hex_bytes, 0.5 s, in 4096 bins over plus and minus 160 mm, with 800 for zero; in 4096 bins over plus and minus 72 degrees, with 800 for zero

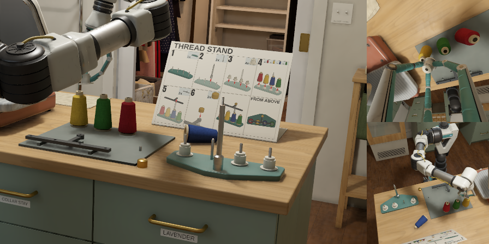R -280 342 1840, -22 98 -4, 25 2 -97, 28, tips 0 -20 199, 18 10 199, -17 10 199. Base. Camera 1414, 1 25 97, 100 -6 0

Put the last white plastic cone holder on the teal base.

9E6B067CE83A881A3EED3800800800800800800800800800800800800
